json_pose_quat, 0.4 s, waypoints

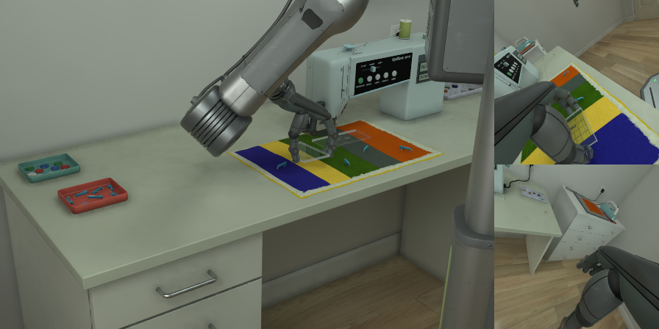R 568 -451 185, 0 0 -100, 100 0 0, 114, tips 18 -13 147, 25 124 148, 5 125 149, -15 125 145, -33 123 122. L 411 401 47, -3 -5 -100, -61 79 -2, 70, tips 18 -12 148, 28 -100 149, 7 -99 149, -12 -51 66, -26 -50 60. Camera -1150 254 710, 90 18 -41, 20 -98 0
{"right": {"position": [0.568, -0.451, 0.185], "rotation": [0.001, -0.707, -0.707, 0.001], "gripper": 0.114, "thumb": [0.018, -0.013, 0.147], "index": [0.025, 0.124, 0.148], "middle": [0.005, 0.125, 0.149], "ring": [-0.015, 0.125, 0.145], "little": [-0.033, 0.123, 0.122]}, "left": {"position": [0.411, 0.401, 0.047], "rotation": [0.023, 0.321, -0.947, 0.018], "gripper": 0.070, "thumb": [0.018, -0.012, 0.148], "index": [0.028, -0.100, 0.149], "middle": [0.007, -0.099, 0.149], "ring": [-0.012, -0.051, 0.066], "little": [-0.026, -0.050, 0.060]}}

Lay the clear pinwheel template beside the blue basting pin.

{"right": {"position": [0.567, -0.451, 0.185]}, "left": {"position": [0.436, 0.397, 0.029], "rotation": [0.021, 0.322, -0.946, 0.018], "gripper": 0.055, "thumb": [0.019, -0.029, 0.147], "index": [0.027, -0.092, 0.149], "middle": [0.007, -0.091, 0.148], "little": [-0.026, -0.050, 0.061]}}
